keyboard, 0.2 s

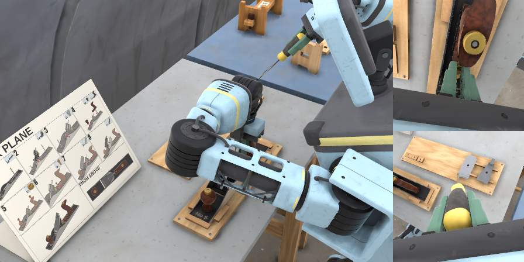R 291 762 1339, -65 76 -4, -5 1 100, 29. L 126 937 1059, 0 100 0, 85 0 -53, 8. Base. Camera 1025, 0 63 78, 100 0 0

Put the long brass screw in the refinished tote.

R> x29 L> f13 x2
